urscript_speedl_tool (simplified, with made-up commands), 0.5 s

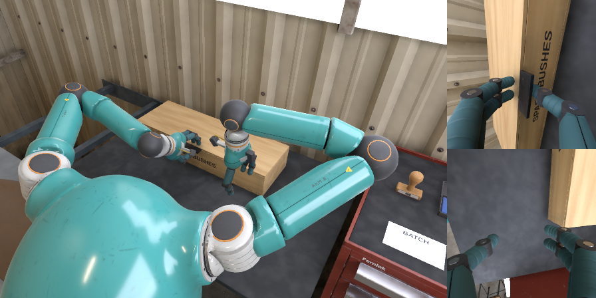R 58 621 651, 9 99 14, 53 -17 83, 69, tips 0 -44 145, 12 42 147, -12 43 147. L -89 692 884, 45 56 69, -30 83 -48, 22, tips 0 20 145, 12 -19 147, -12 -19 147. Base. Camera 789, 1 62 78, 100 -2 0

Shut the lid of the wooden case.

right: speedl(in_tool([0.000, 0.000, 0.000, 0.00, 0.00, 0.00]), a=5)
right: rq_move(115)
right: set_thumb([0.000, 0.000, 0.000])
right: set_index([0.000, 0.000, 0.000])
right: set_middle([0.000, 0.000, 0.000])
left: speedl(in_tool([-0.002, 0.011, -0.016, -0.08, 0.00, 0.00]), a=5)
left: rq_move(114)
left: set_thumb([0.000, 0.049, -0.001])
left: set_index([0.000, -0.049, 0.000])
left: set_middle([0.000, -0.049, 0.000])
set_base([0.000, 0.000, 0.000])
